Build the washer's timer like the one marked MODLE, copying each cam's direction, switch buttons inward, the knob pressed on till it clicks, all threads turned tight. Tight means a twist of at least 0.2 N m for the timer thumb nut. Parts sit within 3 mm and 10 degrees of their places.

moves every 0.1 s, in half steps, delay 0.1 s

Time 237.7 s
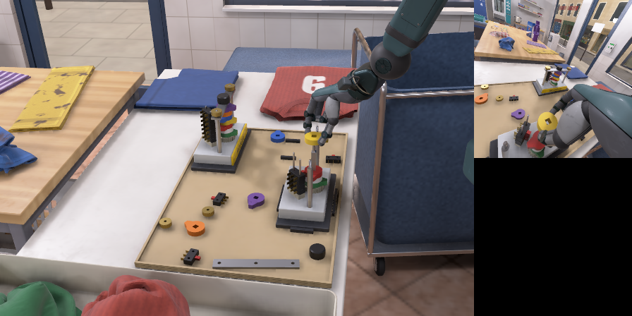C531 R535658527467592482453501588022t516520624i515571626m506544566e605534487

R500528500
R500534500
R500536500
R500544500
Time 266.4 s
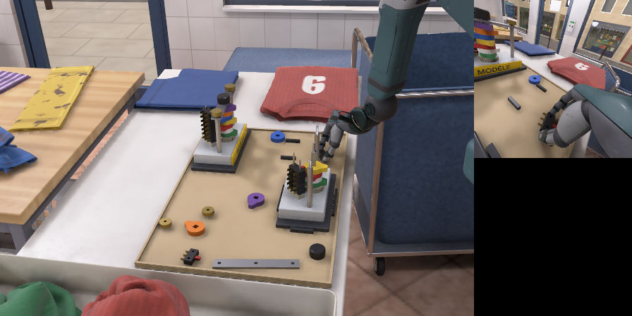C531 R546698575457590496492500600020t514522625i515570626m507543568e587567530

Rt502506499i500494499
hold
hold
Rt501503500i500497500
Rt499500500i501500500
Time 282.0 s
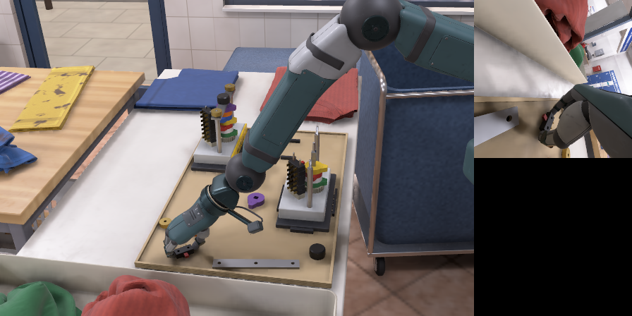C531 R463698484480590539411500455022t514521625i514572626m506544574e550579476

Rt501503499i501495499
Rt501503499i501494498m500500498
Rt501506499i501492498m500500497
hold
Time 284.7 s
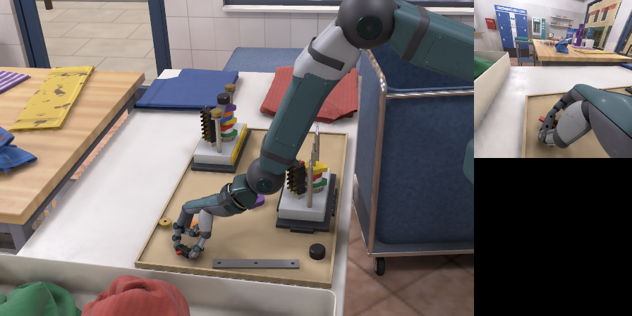C531 R463698486459582459430500571020t515521625i515570625m506544569e550581482

Rt500496500i500505500m500500501
Rt499494500i500508500m499500501
Rt499494500i500509500m500500503
Rt499494500i500509500
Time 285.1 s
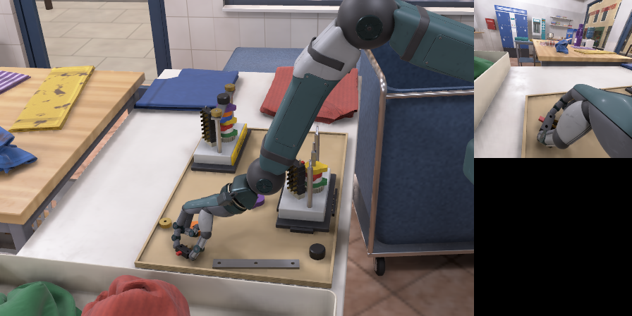C531 R463698486459582459430500571024t516519625i515572625m506544570e550581483

Rt499494500m500500503
Ri499505500m500500502
Rt498496500i499503500
Ri499502500
Rt499503500i500499500
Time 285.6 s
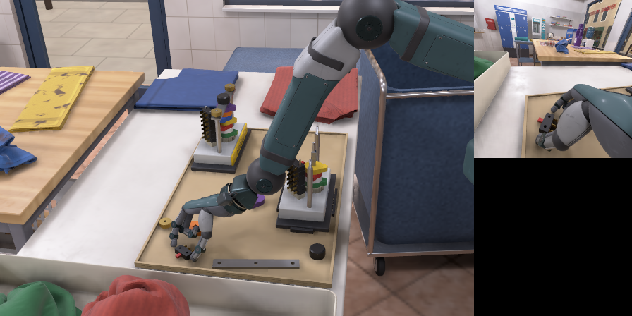C531 R463698486459582459430500571032t516514625i515580625m506544574e550581483

Rt499505500i500496500m500500498
R501502497504496498500m500500497
hold
Rt499505499i500497500m500500497
Rt499503500
hold
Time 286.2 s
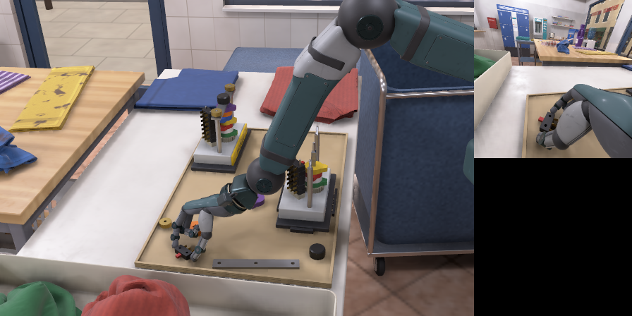C531 R464698485460583460429500570027t516518624i515576625m506544570e550580482

Rt499500500
Rm500500501
Ri500501500
Rt499499500m500500502
hold
Rt499506499i500496499
Rt499510499i500492499m500500498
Rt500512498i501490499m500500497
Rt500511498i501492499m500500497
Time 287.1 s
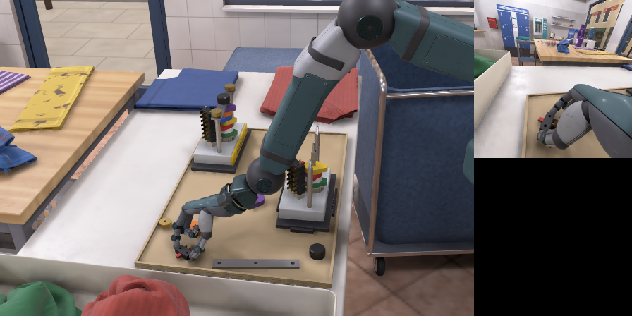C531 R464699485460583460429500570021t517521624i515572625m506544570e550580482

Rt499510498i501492499m500500497
R500500500m500500497
R506490504506496493500m500500497
R517474510513488486500t499508499i500493499m500500497
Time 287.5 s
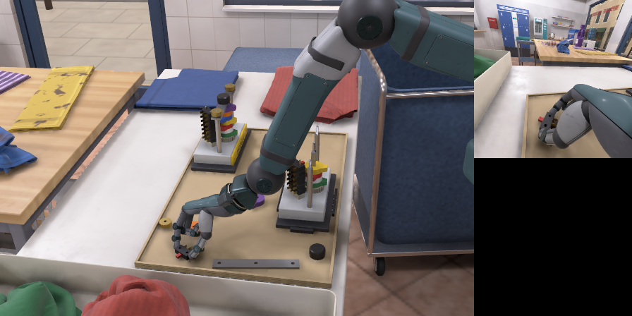C531 R464698485461583460428500570019t516523624i516571625m506544566e550580482

R529456518528472473500t500504500i500496500m500501498
R546448526540452457500t501503500i500497500
R553446532546434444500i501496499m500500501
R553448532544422440500t501505499i501495499
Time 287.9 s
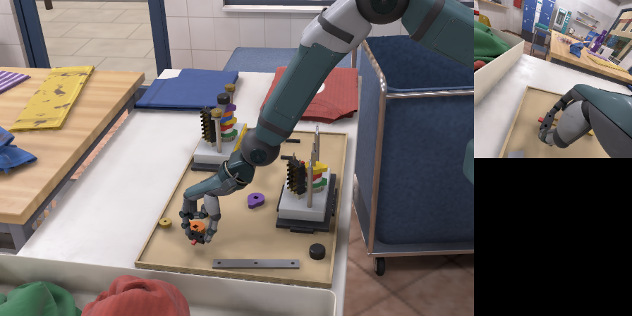C531 R472690490491596474414505550021t516523624i515572626m506544564e555571483

R548454527535414439500t501506499i501494499
R547460524526408439500t501508499i501493499m500501499
R547464524518406440500i501492498m500501498
R550468525509402444500t501509498i501491498
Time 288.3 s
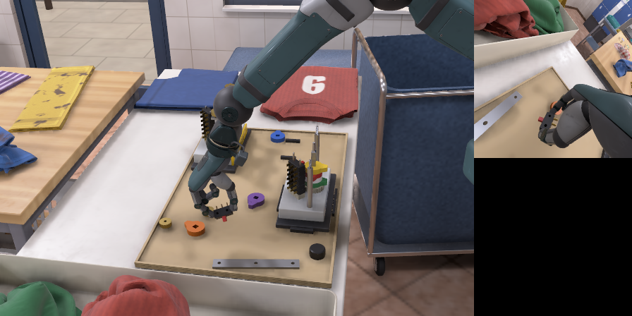C531 R485681497538592508408538497020t516523624i516572625m506544565e559566485

R550470525499402446500
R551470524490402446500t501511498i501490498m500500499
R555468527480402448500
R559466527470404450500
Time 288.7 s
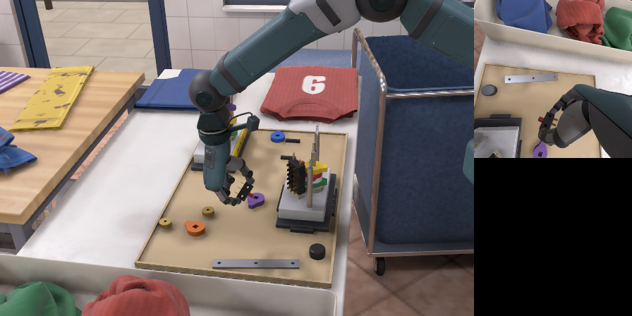C531 R496674503553575540450565443020t516523624i516571625m506545563e556571486

R563464532460408452500
R565462535447412453500
R570460542438420457500
R576458546432430462500
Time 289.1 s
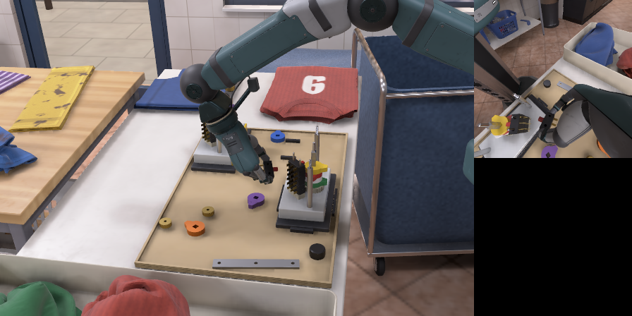C531 R509666511546574550520546414020t516523624i516571625m506545563e554576490

R572466541437448470500
R555482533452468479500
R535496520470484486500
R517502508486494493500
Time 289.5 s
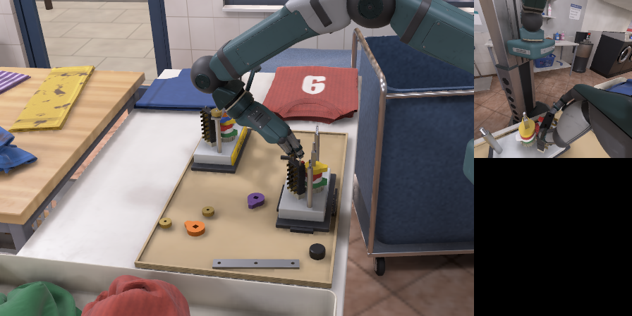C531 R522661519546583533553505415020t516523624i516571625m506545563e555577497

R507500501t501507499i500493499
R502500499499500498500t501504499i500496499m500500501
Rm500500502
Rt500505499m500499503
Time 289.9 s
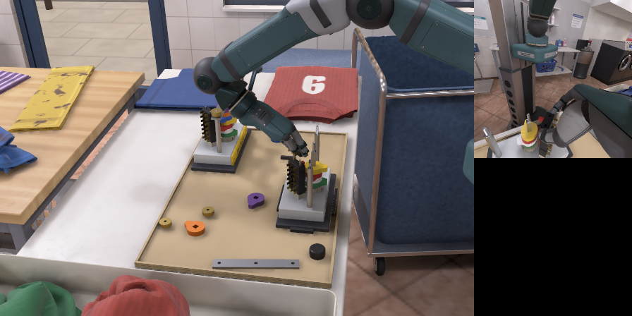C531 R524661519547583531555500416020t517523624i515572625m506545563e555578498

hold
hold
R498502501497498499500
R496506500497498497500
R496514500
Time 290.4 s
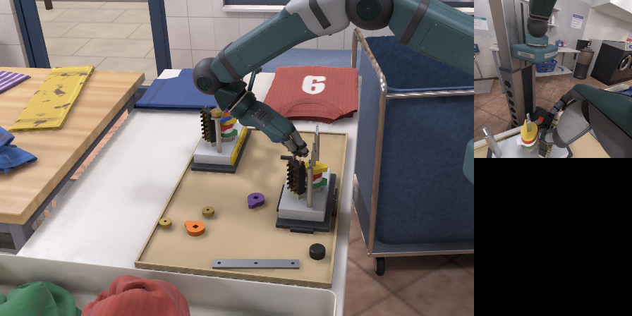C531 R524661519547583530555499416020t517523624i515572625m506544566e555578498

R497524499499500498500
R500528500
R500526500
R500516500
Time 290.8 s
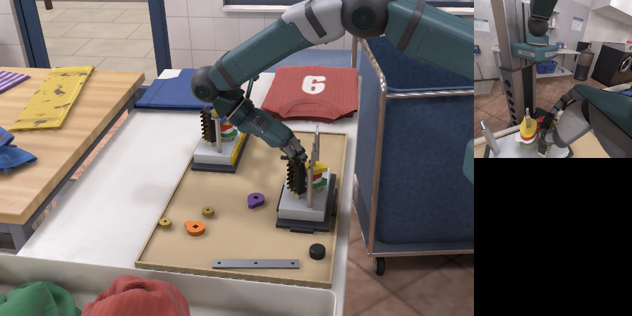C531 R523666519548582530555498417020t517523624i515572625m506544566e553583499

hold
hold
hold
Rt500502500i500498500
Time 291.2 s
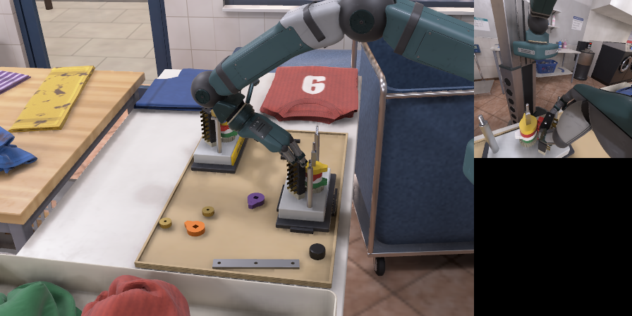C531 R523668519548582530555498417020t517523624i515572625m506544566e553584499

Rt501500500i500499500
Rt500498500i500502500
Rt500496500i500504500
Rt499493500i500506500m500500502
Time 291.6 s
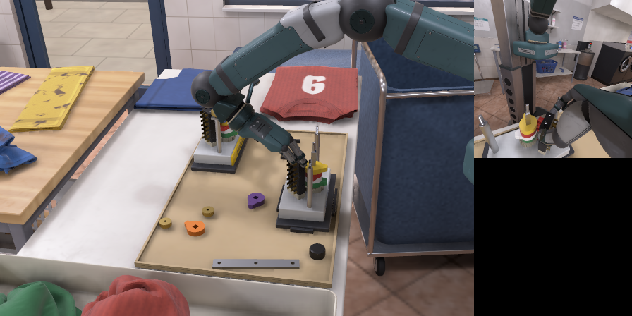C531 R523668519548582530555498417022t517521624i515573625m506544566e553584499

Rm500500505
Rt499496500m500500506
Rm500500506
hold
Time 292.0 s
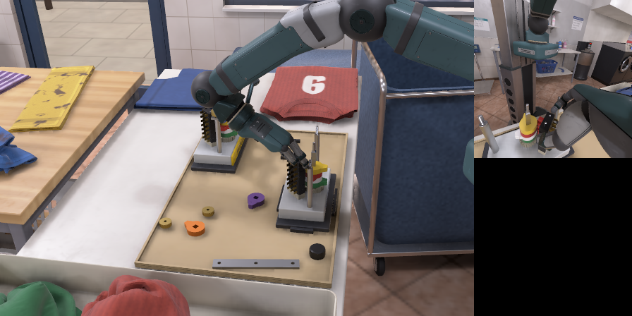C531 R523668519548582530555498417031t516515625i515578625m506544571e553584499

hold
R499486503503502501500t499500500m500500501
R499462509507506501500
R501458532520522507500
